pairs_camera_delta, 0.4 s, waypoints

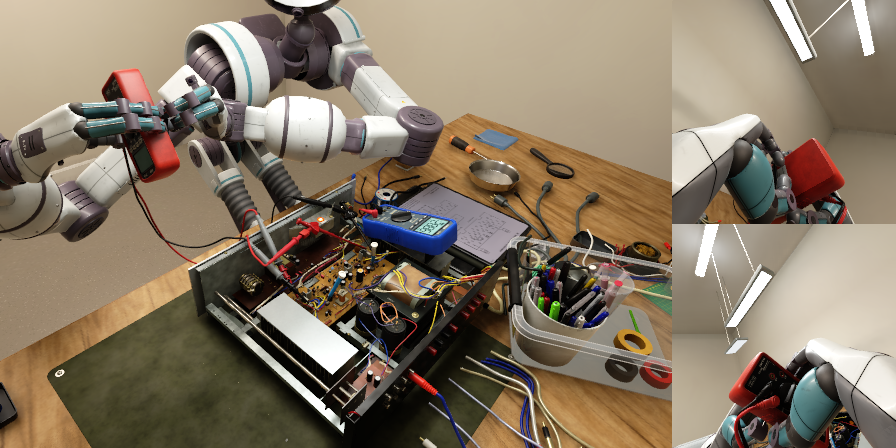R -308 -152 683, 70 -19 69, 67 -16 -73, 73, tips 18 11 153, 29 103 155, 5 105 154. L -290 -165 698, -58 44 -69, -70 16 70, 6, tips 25 -39 134, 27 -76 135, 9 -55 93. Camera 667, 5 -80 -60

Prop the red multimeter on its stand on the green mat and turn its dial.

R: position x=+0 y=-3 z=-1 rotation rx=+0.3 ry=+0.1 rz=-0.1 grip=-15 thumb thumb_x=+9 thumb_y=+33 thumb_z=-4 index index_x=+1 index_y=-17 index_z=-2 middle middle_x=+1 middle_y=-10 middle_z=-1 | L: position x=+11 y=+13 z=+9 rotation rx=+6.6 ry=-1.3 rz=-7.1 grip=+4 thumb thumb_x=-4 thumb_y=+3 thumb_z=+1 index index_x=+0 index_y=+0 index_z=+0 middle middle_x=+0 middle_y=+0 middle_z=+0
